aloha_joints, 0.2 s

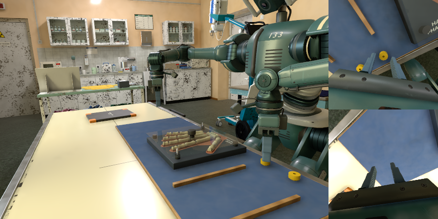R joints 99 64 -103 107 92 -84 63, 436 -315 849, 0 0 -100, 35 94 0, 40. L joints 81 64 -101 134 -105 80 27, 313 224 772, 0 0 -100, -70 -71 0, 42. Torso joints 291. Base. Camera 783 657 1034, -35 -91 -21, -93 37 -4
[1.422, 1.108, -1.755, 2.333, -1.840, 1.392, 0.475, 0.38, 1.729, 1.124, -1.798, 1.867, 1.609, -1.469, 1.092, 0.36, 0.291, 0.000, 0.000, 0.000]

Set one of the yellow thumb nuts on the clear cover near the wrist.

[1.405, 1.104, -1.763, 2.326, -1.860, 1.381, 0.486, 0.35, 1.729, 1.124, -1.798, 1.867, 1.610, -1.469, 1.092, 0.36, 0.291, 0.000, 0.000, 0.000]
